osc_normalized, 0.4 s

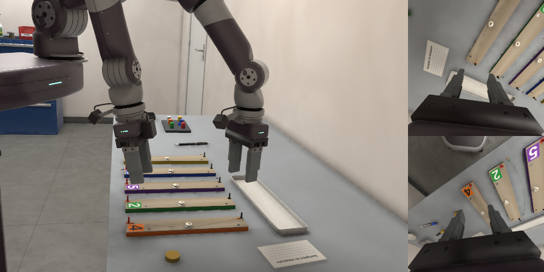R 369 93 955, 20 5 -98, -26 97 0, 53. L 559 226 955, 1 0 -100, -83 55 -1, 53. Camera 793 -583 1286, -37 88 -29, 91 40 7

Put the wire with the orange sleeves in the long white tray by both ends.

[-0.003, -0.002, -0.236, 0.000, 0.000, 0.000, -0.13, -0.002, 0.001, -0.237, 0.000, 0.000, 0.000, -0.13]
